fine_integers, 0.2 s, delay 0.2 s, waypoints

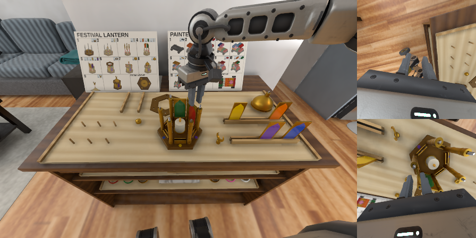R 460 -125 154, 0 1 -100, -36 93 0, 20. L 292 425 194, 0 0 -100, 81 -58 0, 30. Base. Head -9 46. Camera 120 -13 428, 69 -11 -72, -16 -99 0
45996,-12471,15378,-5813,30847,86,2044,29199,42528,19426,27912,14352,10,2967,0,0,0,-1580,8003

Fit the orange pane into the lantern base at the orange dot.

45605,-18936,18776,-8728,30123,94,2044,29196,42525,19426,27917,14355,4,2967,-1,-1,0,-1514,8001
